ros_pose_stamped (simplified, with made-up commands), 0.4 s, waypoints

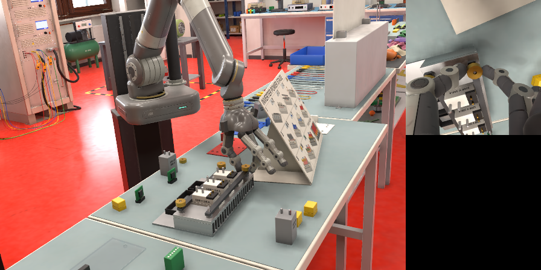R 592 113 79, 15 5 -99, 91 39 16, 24, tips 0 -24 175, 30 116 164, 0 24 178, -30 116 164. Base. Camera 1642 -447 606, -87 36 -34, 41 91 -8
pose: {position: {x: 0.5918, y: 0.1127, z: 0.0785}, orientation: {x: 0.548, y: 0.833, z: 0.064, w: 0.047}}
gripper: {position: 0.0241}
thumb: {thumb_x: 0.0000, thumb_y: -0.0236, thumb_z: 0.1753}
index: {index_x: 0.0303, index_y: 0.1162, index_z: 0.1637}
middle: {middle_x: 0.0000, middle_y: 0.0237, middle_z: 0.1784}
ring: {ring_x: -0.0303, ring_y: 0.1160, ring_z: 0.1639}
base: {forward: 0.0000, left: 0.0000, turn_left: 0.000}

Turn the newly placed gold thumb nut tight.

pose: {position: {x: 0.5917, y: 0.1130, z: 0.0792}, orientation: {x: 0.452, y: 0.888, z: 0.071, w: 0.039}}
gripper: {position: 0.0052}
thumb: {thumb_x: 0.0000, thumb_y: -0.0086, thumb_z: 0.1702}
index: {index_x: 0.0303, index_y: 0.1127, index_z: 0.1661}
middle: {middle_x: 0.0000, middle_y: -0.0016, middle_z: 0.1691}
ring: {ring_x: -0.0303, ring_y: 0.1126, ring_z: 0.1663}
